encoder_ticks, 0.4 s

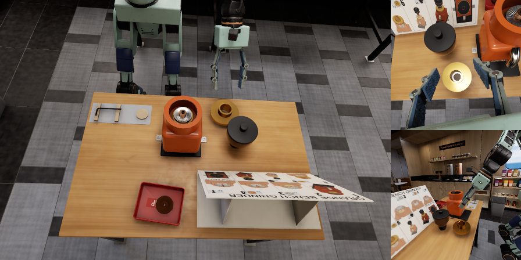R joints -7 30 50 114 -77 45 96, 481 343 198, 56 8 -82, 17 -98 3, 78. Torso joints 315. Base. Camera 1004 183 850, -46 6 -89, -1 100 8
1966,2391,2617,3340,1171,2560,3138,78,315,0,0,2048

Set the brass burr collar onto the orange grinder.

1871,2506,2534,3342,983,2577,3367,78,315,0,0,2048
